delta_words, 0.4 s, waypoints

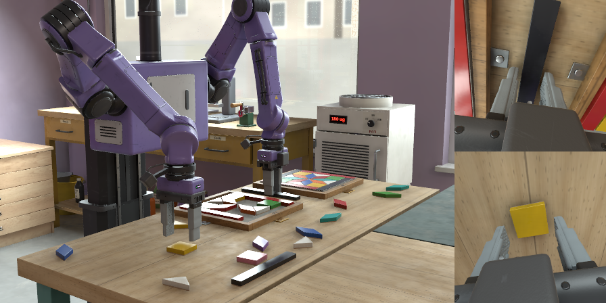R -104 402 1287, 0 100 0, 84 0 -55, 60. L 131 425 1773, 0 100 0, -61 0 -79, 31. Base. Camera 445, 0 17 99, 100 1 0

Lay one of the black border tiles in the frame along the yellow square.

R right 0 L up 9 tipaway 0 close 13 B500500500
